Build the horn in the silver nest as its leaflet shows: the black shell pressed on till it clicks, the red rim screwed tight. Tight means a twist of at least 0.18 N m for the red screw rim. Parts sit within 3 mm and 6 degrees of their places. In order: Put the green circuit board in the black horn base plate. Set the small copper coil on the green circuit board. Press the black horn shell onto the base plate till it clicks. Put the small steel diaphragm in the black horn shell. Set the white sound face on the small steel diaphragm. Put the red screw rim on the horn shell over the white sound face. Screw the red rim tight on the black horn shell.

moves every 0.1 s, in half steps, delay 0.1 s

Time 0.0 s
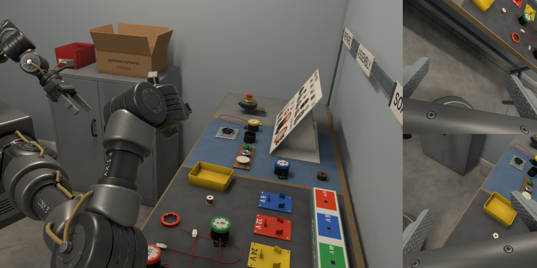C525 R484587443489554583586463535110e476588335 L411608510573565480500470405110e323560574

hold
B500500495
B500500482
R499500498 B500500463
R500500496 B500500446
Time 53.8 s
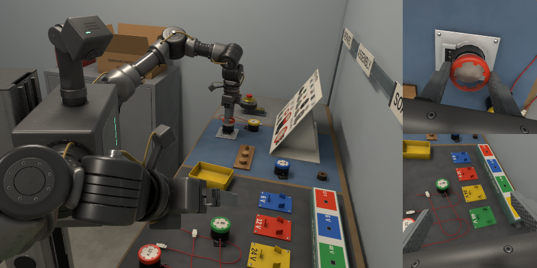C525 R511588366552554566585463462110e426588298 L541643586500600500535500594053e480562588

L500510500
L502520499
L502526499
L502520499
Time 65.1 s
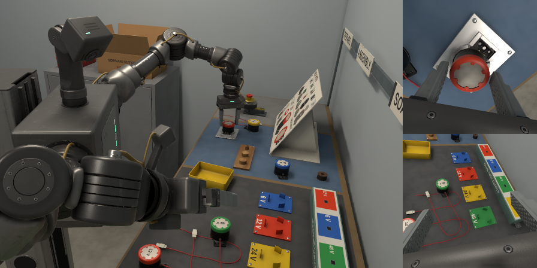C525 R511588366552554566585463462110e427588298 L541648586500600500412500452060e481565589

L500500500500386500500
L500500500500384500500
L500498500500384500500e501504502
L498500501500386500500e500498500
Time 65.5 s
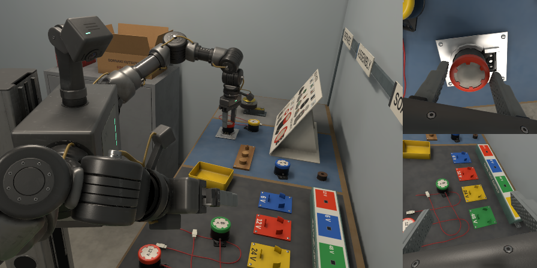C525 R511588366552554566585463462110e427588298 L541648586500600500469500405060e481568590

L500498500500386500500
L500500500500386500500e499498498
L501500502500384500500
L500500500500384500500e499496498
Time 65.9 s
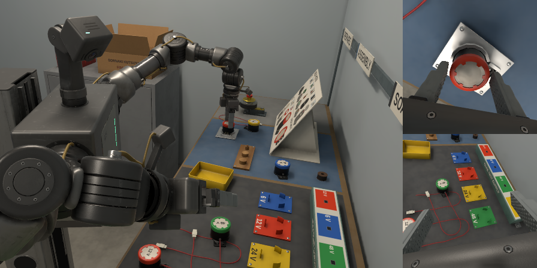C525 R511588366552554566585463462110e427588298 L541648586500600500533500406060e481567590

L498500501500398500496e498496501
L498500501500424500500
L500500500500454500496
L500500500500478500496
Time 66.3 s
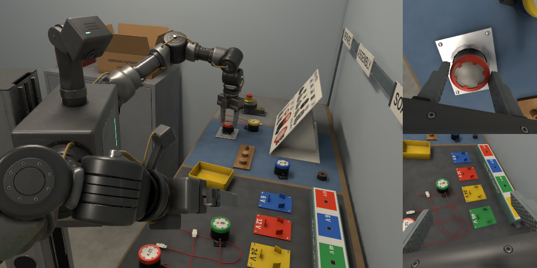C525 R511588366552554566585463462110e426588298 L541648586500600500581500441055e481567590

L500500500500516500500
L500500500500560500496
L500500500500596500500e499484492
L500500500500610500500
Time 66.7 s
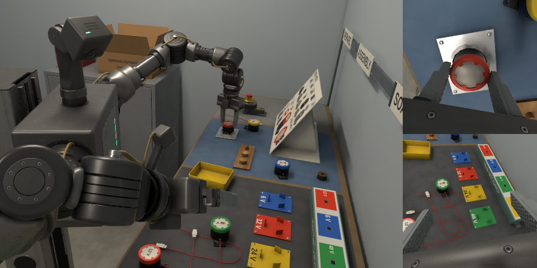C525 R511588366552554566585463462110e426588298 L541648586500600500562500422054e481566590

L500500500500612500505
L500500500500614500500
L500500500500612500500
L499500498500614500500e499494498
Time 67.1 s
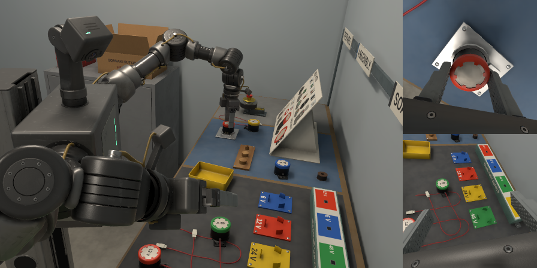C525 R511588366552554566585463462110e427588298 L541648586500600500493500400053e481563588

L499500498500612500500
L500500500500612500500e499504503
L498500501500604500500
L498500501500592500500
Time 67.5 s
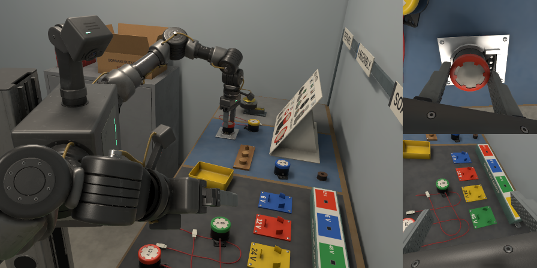C525 R511588366552554566585463462110e426588298 L541648586500600500435500424053e481563588

L498500501500582500500e501502502
L500500500500576500500
L498500501500574500500
L498500501500574500500
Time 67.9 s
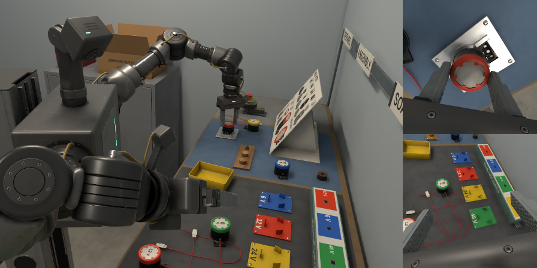C525 R511588366552554566585463462110e426588298 L541648586501600500403500474053e480563588

L498500501500574500500
L499500498501576502500e503500497
L499500498501564502500
hold
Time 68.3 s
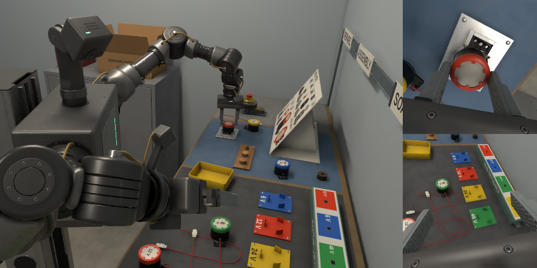C525 R511588366552554566585463462110e426588298 L541648586500600500401500515054e481563588

L498500501500514500505
hold
hold
hold
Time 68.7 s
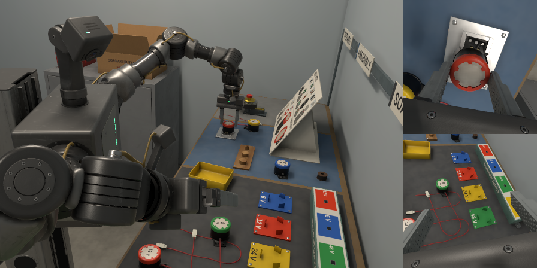C525 R511588366552554566585463462110e426588298 L541648586500600500403500524054e480562588

hold
L497500499500502500513
hold
hold
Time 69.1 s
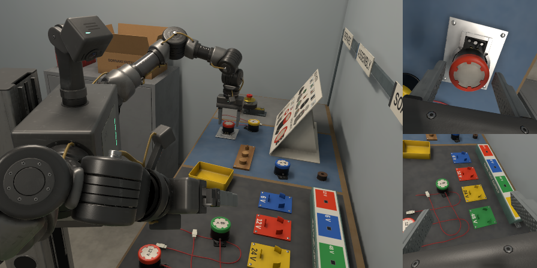C525 R511588366552554566585463462110e426588298 L541648586500600500403500525066e480562588

hold
L502490499
L500470500
L497444499
L490420496
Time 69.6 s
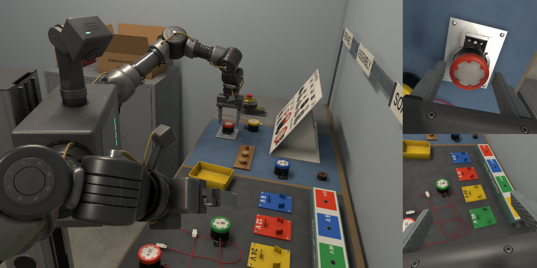C525 R511588366552554566585463462110e426588298 L541645586500600500403500525066e479560587

L480410488
L468414480
L464428480e463448489
L470448484e470456488
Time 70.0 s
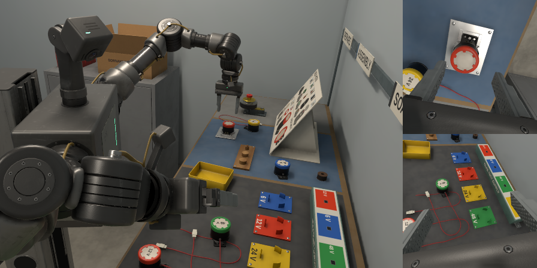C525 R511588366552554566585463462110e426588298 L537628583501600500403501525066e474551585

L479468491
L491486495
hold
hold
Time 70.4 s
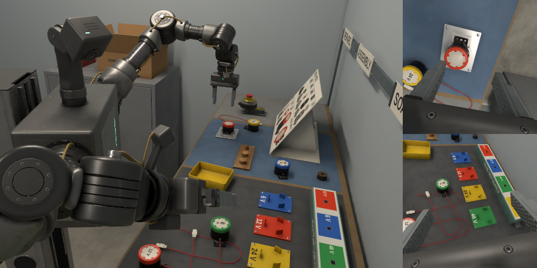C525 R511588366552554566585463462110e426588298 L533623581501600500403501525066e471547584

hold
hold
hold
hold
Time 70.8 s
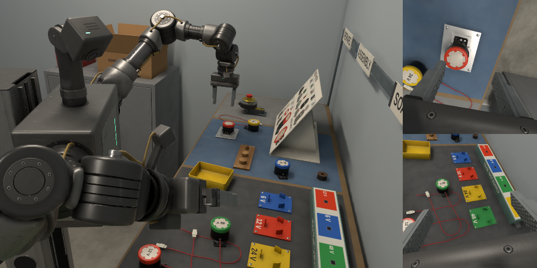C525 R511588366552554566585463462110e426588298 L533623581500600500403500525066e471547584

hold
hold
hold
hold
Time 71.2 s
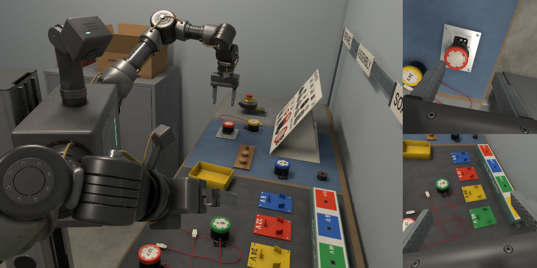C525 R511588366552554566585463462110e426588298 L533623581500600500403500525066e471547584

done
